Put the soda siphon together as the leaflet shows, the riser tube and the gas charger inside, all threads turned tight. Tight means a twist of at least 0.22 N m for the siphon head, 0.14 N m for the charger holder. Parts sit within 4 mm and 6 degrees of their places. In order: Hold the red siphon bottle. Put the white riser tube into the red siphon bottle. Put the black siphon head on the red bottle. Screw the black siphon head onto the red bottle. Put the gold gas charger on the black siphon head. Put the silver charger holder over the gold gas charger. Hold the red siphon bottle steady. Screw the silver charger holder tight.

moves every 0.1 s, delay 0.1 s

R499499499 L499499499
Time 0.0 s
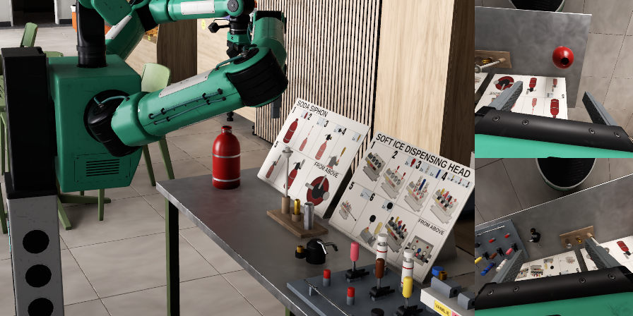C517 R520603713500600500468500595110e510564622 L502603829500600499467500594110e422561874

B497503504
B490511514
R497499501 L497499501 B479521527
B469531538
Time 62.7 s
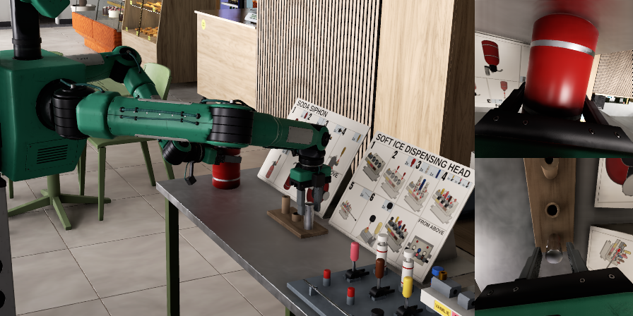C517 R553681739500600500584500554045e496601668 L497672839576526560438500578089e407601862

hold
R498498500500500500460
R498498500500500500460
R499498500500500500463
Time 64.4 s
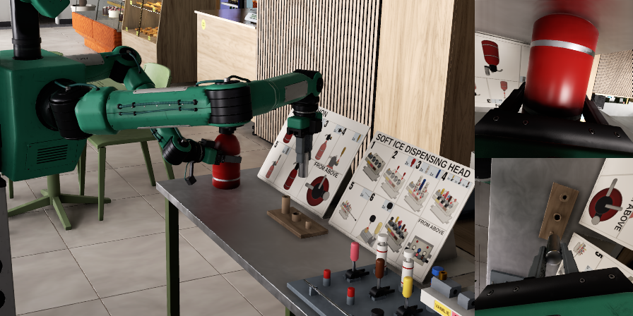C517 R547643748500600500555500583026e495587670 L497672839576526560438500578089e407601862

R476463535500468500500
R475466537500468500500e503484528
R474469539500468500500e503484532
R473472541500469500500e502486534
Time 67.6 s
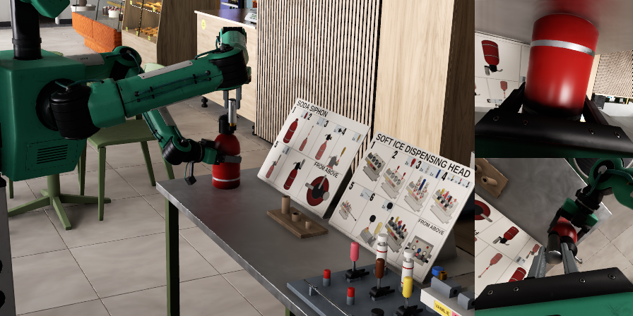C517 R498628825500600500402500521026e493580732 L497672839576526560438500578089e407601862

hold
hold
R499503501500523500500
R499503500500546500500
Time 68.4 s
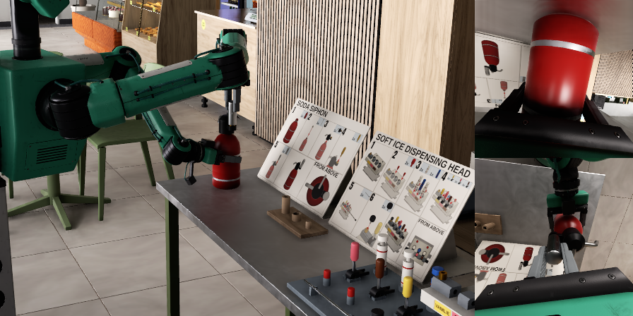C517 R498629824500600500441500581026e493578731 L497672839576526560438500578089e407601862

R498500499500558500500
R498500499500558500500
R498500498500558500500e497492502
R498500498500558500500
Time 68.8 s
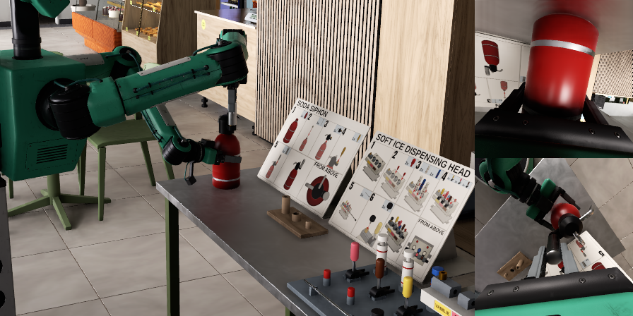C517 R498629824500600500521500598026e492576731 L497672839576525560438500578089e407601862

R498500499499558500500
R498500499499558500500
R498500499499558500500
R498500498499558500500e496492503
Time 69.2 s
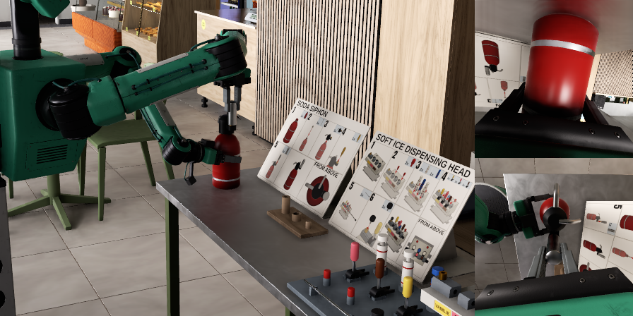C517 R498629824500600500581500559026e491572731 L497672839576525560438500579089e407601862

R498500498499558500500
R498500498499558500500
R498500499499558500500e494490505
R498500499499558500500
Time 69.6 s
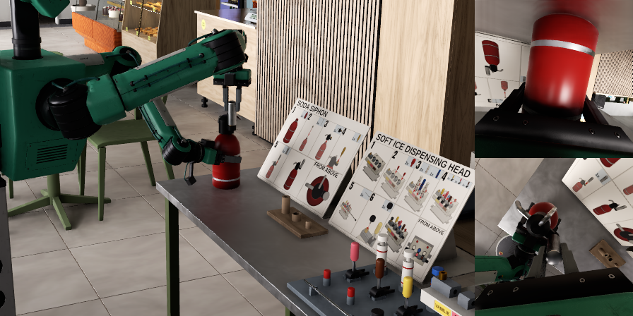C517 R498629824500600501595500469026e490568731 L497672839576525560438499579089e407601861

R497500499499558500500
R498500499499558500500
R498500499499558500500
R498500499499558500500e492489508
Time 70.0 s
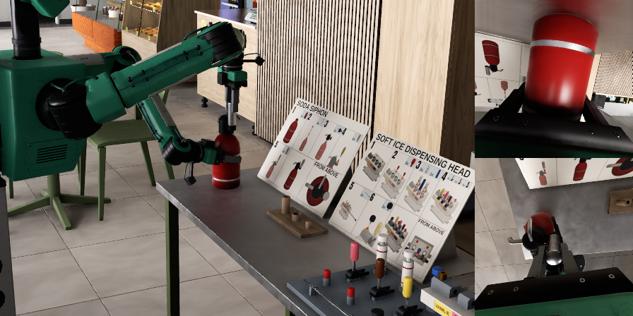C517 R498629824500600501550500413026e488563731 L497672839576525560438500579089e407601862

R498500499499557500500
R498500499499557500500
R498500499499558500500
R498500499499558500500e489488510
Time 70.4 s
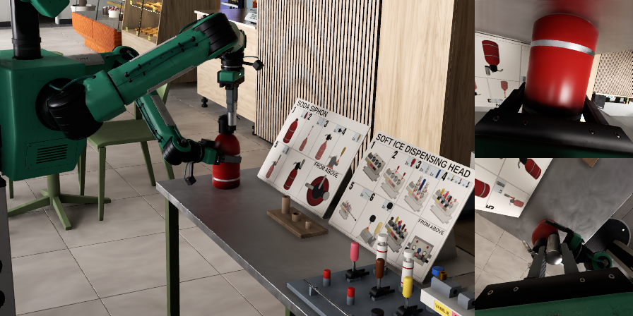C517 R498629824500600501469501405026e485558733 L497672839576525560438500579089e407601862

R499500499499558500500
R499500499499554500500
R499500499499534500500
R499500499499513500500
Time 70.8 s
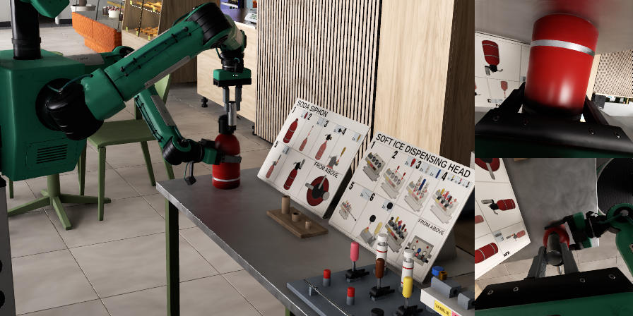C517 R498629824500600501405501468026e480552735 L497672839576525560438500579089e407601862

hold
hold
R498500499499499500512
hold
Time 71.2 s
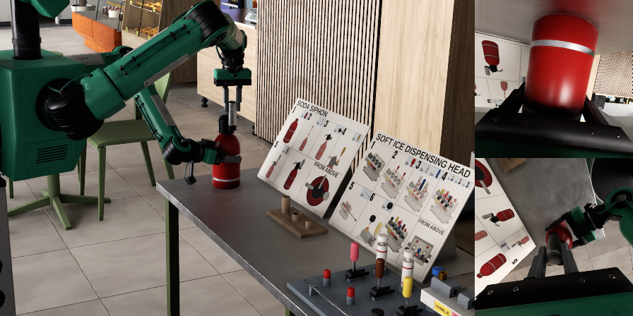C517 R498629825500600501402500479026e480552735 L497672839576526560438500579089e407601862

hold
hold
R499499500500496500500
R499499500500477500500
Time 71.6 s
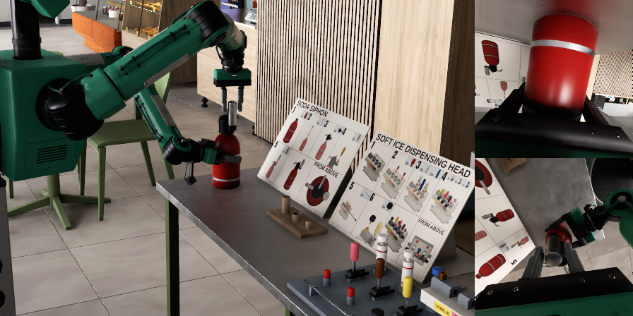C517 R498630824500600500402500479038e480552736 L497672839576526560438500578089e407601862

R499499499500456500500
R498499499500445500500
R498499499500443500500
R499499500500442500500
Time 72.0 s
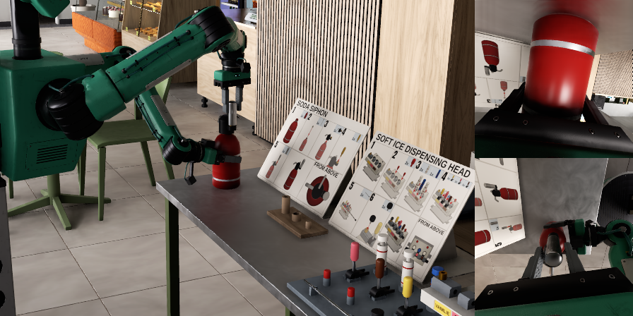C517 R498630824500600500420500440038e483556734 L497672839576526560438500578089e407601862

R499499500500442500500e507514501
R498499500500443500500
R498499500500443500500
R499499500500443500500
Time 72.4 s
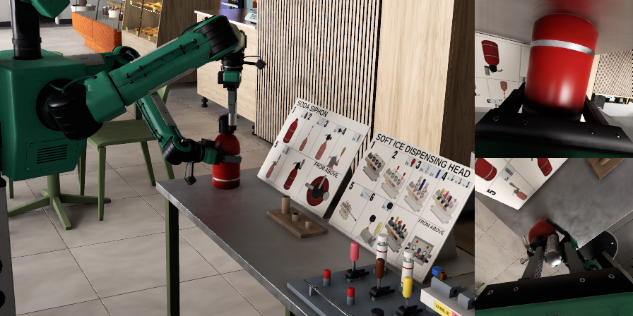C517 R498630824500600500491500400038e486561733 L497672839576526560438500578089e407601862

R499499500500443500500
R498499500500442500500e505512501
R498499500500442500500
R498499500500443500500
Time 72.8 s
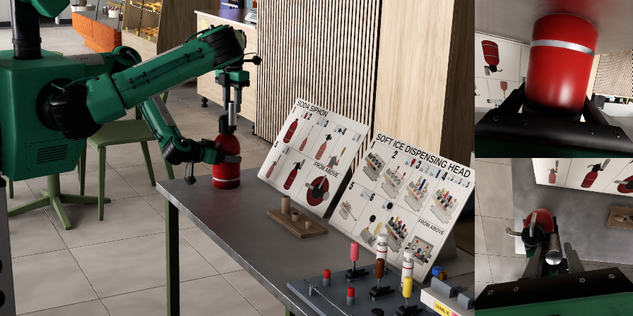C517 R498630824500600500568500426038e489566732 L497672839576526560438500578089e407601862

R498500499500443501500
R499499499500443500500e503511502
R499499500500442500500
R498499500500442500500
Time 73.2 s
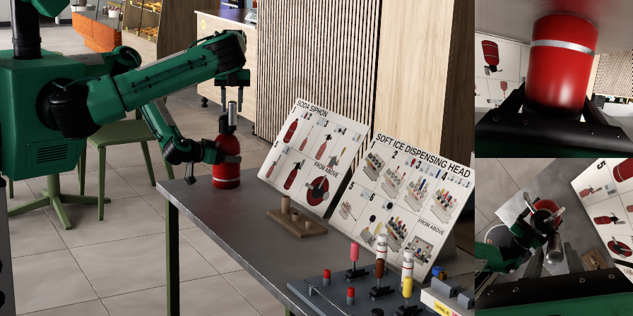C517 R498630824500600500600500501038e491570731 L497672839576526560438500578089e407601862

R498499500500443500500
R499499500500443500500e502509503
R499499499499443500500
R499498500500443500500
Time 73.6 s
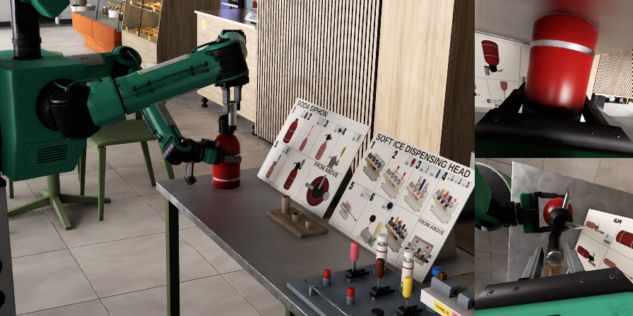C517 R498630824500600500566500575038e492574731 L497672839576526560438500578089e407601862

R498499500500442500500
R498500500500442500500e501508503
R498499500499443500500
R498498500500443500500
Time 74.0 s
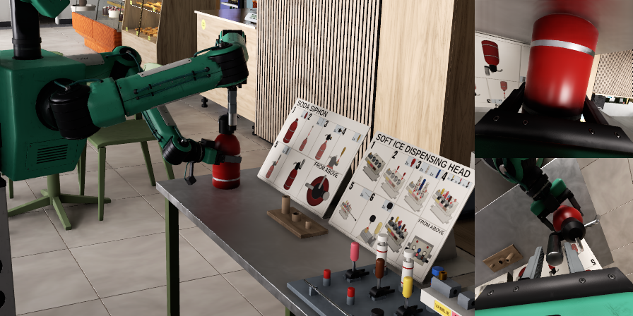C517 R498630824500600500478500598038e493577731 L497672839576526560438500578089e407601862

R498499500500442500500
R499500499500442500500
R499499499499447500500e500505504
R499499500499466500500
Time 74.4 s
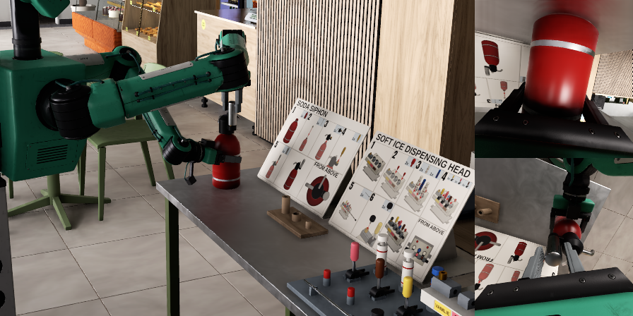C517 R498630824500600500413500549038e494581731 L497672839576526560438500578089e407601862

R498499500500487500500
hold
R499499500500500500462
R499499500
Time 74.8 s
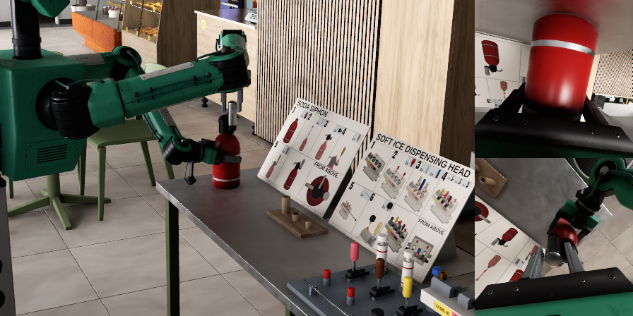C517 R498630824500600500402500520038e494581731 L497672839576526560438500578089e407601862

hold
hold
R498499500500504500500
R498499500500524500500
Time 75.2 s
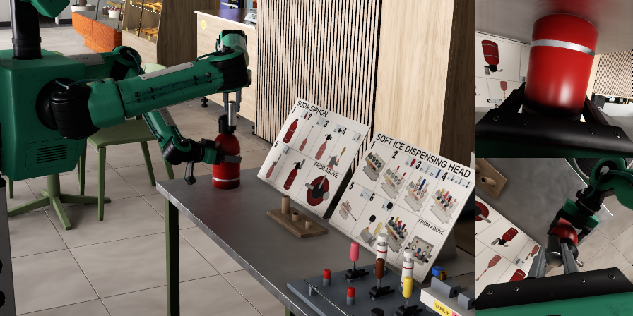C517 R498630824500600500402500520026e494581731 L497672839576526560438500578089e407601862

R498499500500545500500
R499499500500555499500
R499499499500557499500e497492502
R499499499500557499500
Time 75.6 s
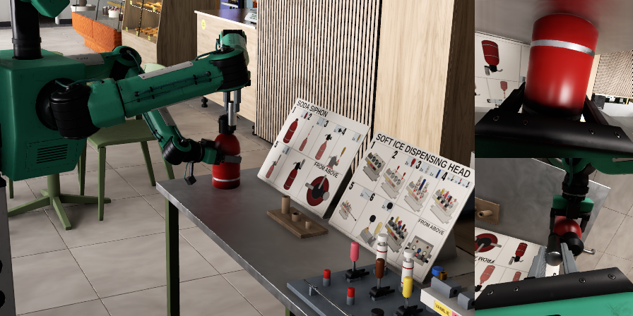C517 R498630824500600500426500567026e493580731 L497672839576526560438500578089e407601862

R499499499500557499500
R499499499499558499500
R499499499499558500500
R499499499499557500500e497493503
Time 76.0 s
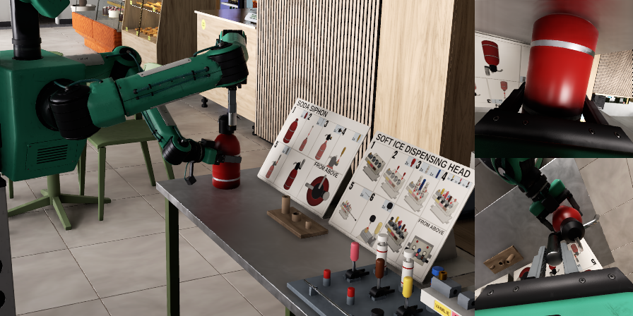C517 R497630824500600500501500600026e493577731 L497672839576526560438500579089e407601862

R499499498499557499500
R499499498499558499500
R499499498499558500500
R499499498499558500500e496493504
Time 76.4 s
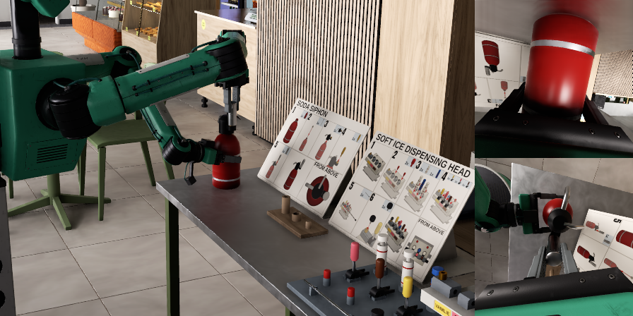C517 R497630824500600501575499567026e492573731 L497672839576525560438499579089e407601861

R499499498499557500500
R498499498499557500500e495490505
R499499498499558500500
R498500498499558500500
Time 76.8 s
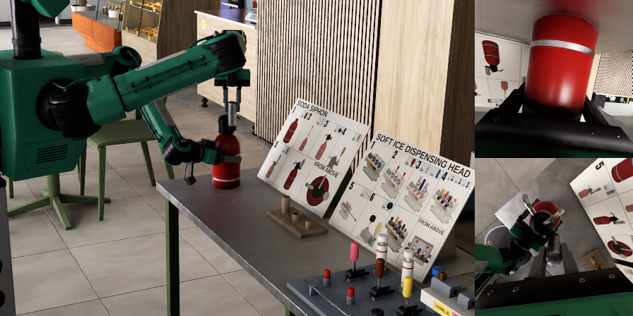C517 R498630824500600501600500500026e490569731 L497672839576525560438499579089e407601861

R498500498499557500500
R498500499499557500500e494492506
R498500499499557500500
R498500499499558500500
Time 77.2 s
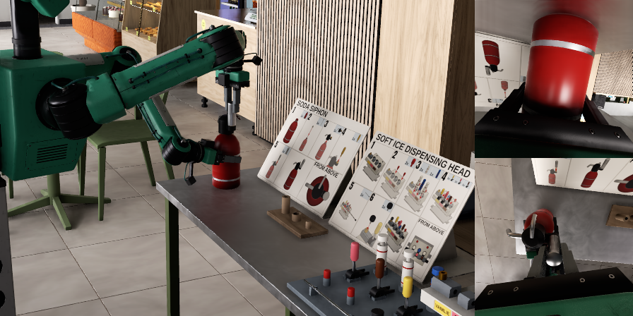C517 R498630824500600501559500419026e489565731 L497672839576525560438499579089e407601861

R498500499499558500500e492489506
R499500498499557500500
R498500499499557500500
R498500499499558500500
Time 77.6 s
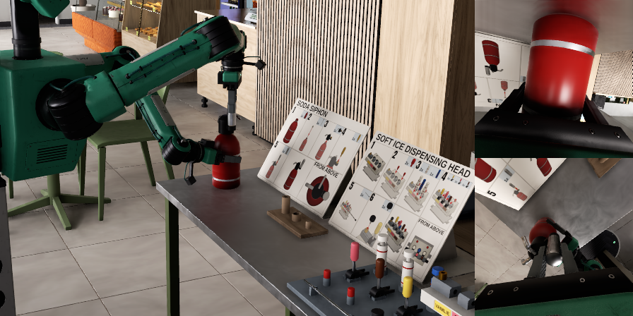C517 R498630824500600501479501402026e486560733 L497672839576525560438500579089e407601862

R498500499499558500500
R498500499499557500500
R498500499499553500500e489488509
R498500499499534500500
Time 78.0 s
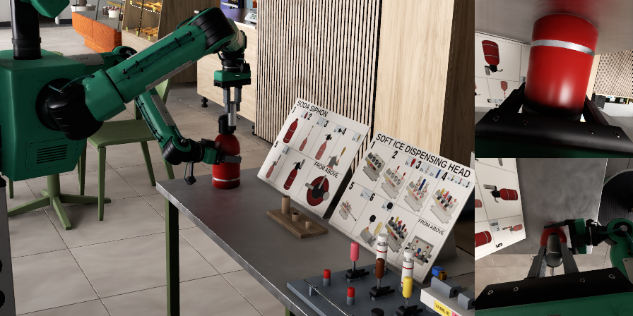C517 R498630824500600501419501442026e482555734 L497672839576526560438500579089e407601862

R499500499499513500500
hold
hold
R498499499499500500512
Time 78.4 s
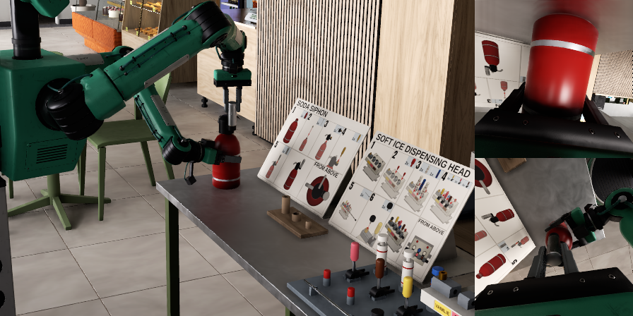C517 R498630824500600501402500479026e480552735 L497672839576526560438500579089e407601862

hold
hold
hold
R499499500500496500500
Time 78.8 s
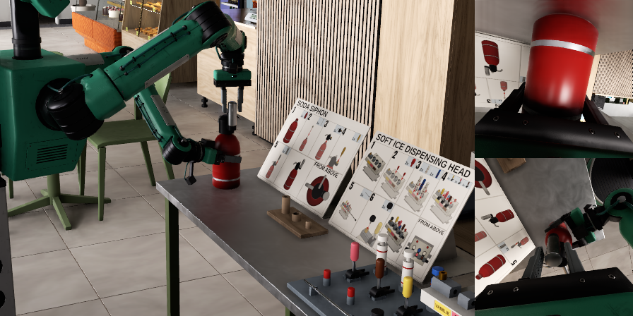C517 R498630824500600500402500479038e480552735 L497672839576526560438500578089e407601862

R499499500500477500500
R499499500500456500500
R499499500500444500500
R499499499500442500500
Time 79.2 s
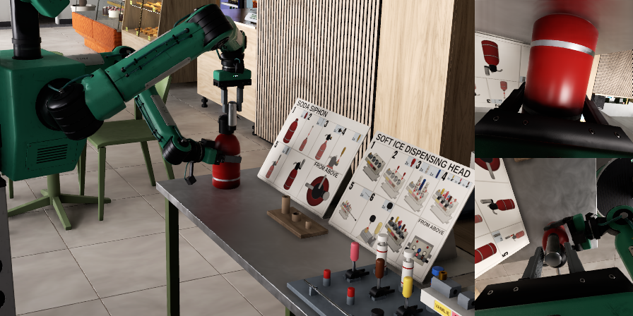C517 R498630824500600500414500449038e482555734 L497672839576526560438500578089e407601862

R499499500500443500500
R498499500500443500500
R498499500500443500500e506513500
R498499499500442500500
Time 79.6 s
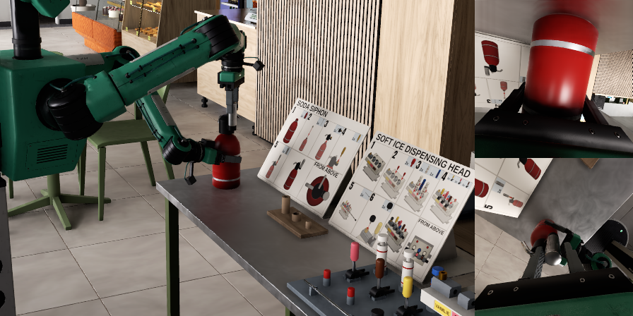C517 R498630824500600500480500402038e486561733 L497672839576526560438500578089e407601862

R498499500500442500500
R499500500500443500500
R499499500500443500500
R499499499500443501500e504511501
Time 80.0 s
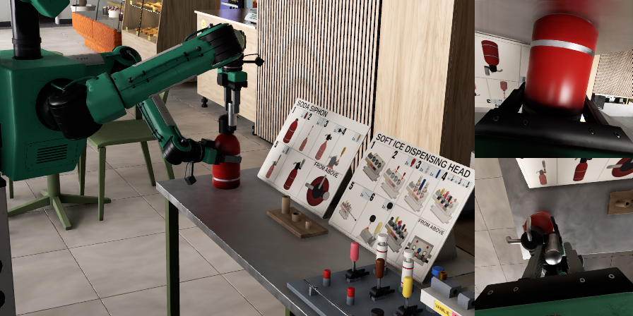C517 R498630824501600500560499420038e489566732 L497672839576526560438500578089e407601862

R498499500500443501500
R498499500500442500500
R498499500500442500500
R499499500500443500500
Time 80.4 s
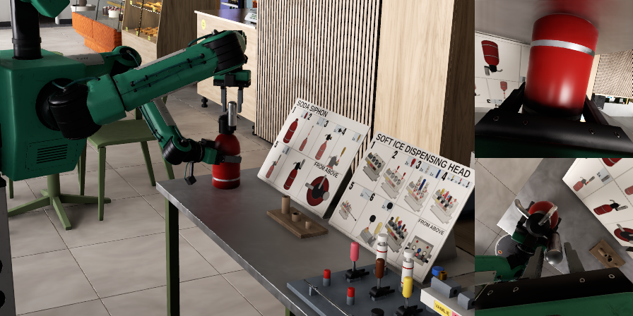C517 R498630824500600500600500491038e490570731 L497672839576526560438500578089e407601862

R499500500500443500500
R499499500500443500500e502509502
R498499499500442500500
R498498499500442500500
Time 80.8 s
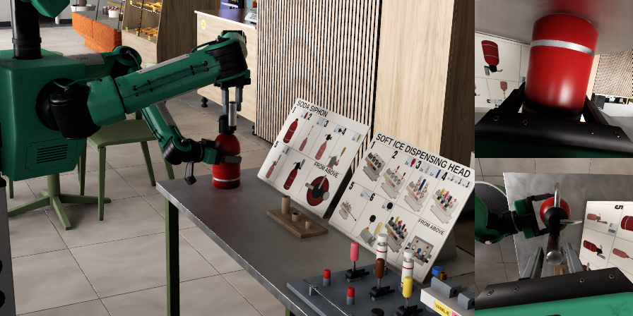C517 R498630824500600500580500560038e492574731 L497672839576526560438500578089e407601862

R498499500500443500500
R499500500500443500500e501508504
R499499500499443500500
R498498500499442500500
